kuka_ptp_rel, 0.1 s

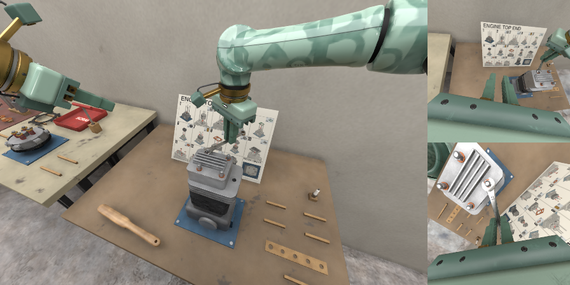R joints 128 13 -112 84 146 -94 146, 523 -44 286, 2 -1 -100, 82 58 1, 10. L joints 100 70 -58 125 -115 88 -2, 492 237 404, 58 -40 -70, -57 -82 0, 15. Torso joints 266. Base. Head 0 41. Camera 181 1 569, 75 0 -66, 0 -100 0

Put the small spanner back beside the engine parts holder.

R: PTP_REL {A1 0.40, A2 0.06, A3 -0.47, A4 0.37, A5 0.38, A6 0.26, A7 1.48}
R: GRIP(0.2)
